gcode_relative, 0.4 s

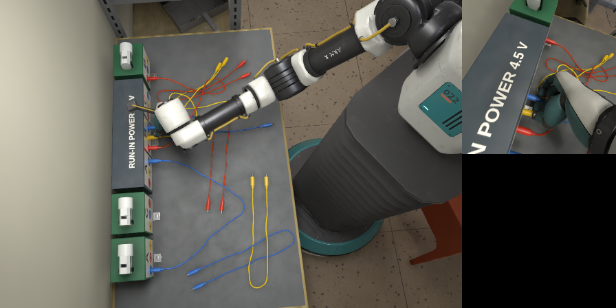R 470 -508 37, 47 2 -88, -62 -71 -35, 4, tips 17 33 106, 19 61 108, 7 43 69, -10 42 60, -22 40 54. Base. Camera 548 -57 1094, -18 -22 -96, -77 64 0

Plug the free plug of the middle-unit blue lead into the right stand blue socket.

G91 G1 X-7.7 Y4.7 Z0.8 A0.0 B0.0 C0.0 S4.5
M100 (middle) 0.0 0.0 1.9
M100 (ring) 0.2 -1.7 5.2
M100 (little) -0.3 -0.5 3.9
